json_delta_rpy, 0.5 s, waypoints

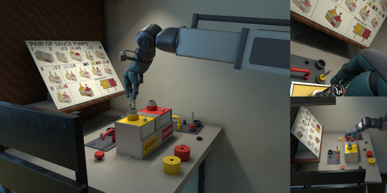R 759 -103 218, 3 -3 -100, 79 -61 4, 16, tips 15 32 122, 24 62 123, 6 63 123, -8 28 65, -17 31 56. Base. Camera 385 603 388, 40 -89 -22, -91 -41 -3

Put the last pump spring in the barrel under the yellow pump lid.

{"arm": {"position": {"x": 0.2, "y": -1.0, "z": -37.0}, "grip": 0.02, "thumb": {"thumb_x": 1.9, "thumb_y": 14.2, "thumb_z": -5.1}, "index": {"index_x": -2.0, "index_y": -8.1, "index_z": -1.8}, "middle": {"middle_x": -0.1, "middle_y": -7.7, "middle_z": -2.9}, "ring": {"ring_x": -0.1, "ring_y": 0.0, "ring_z": -1.3}, "little": {"little_x": 0.6, "little_y": -0.2, "little_z": 1.4}}, "base": {"forward": 0.1, "left": 0.0, "turn_left": 0.0}}
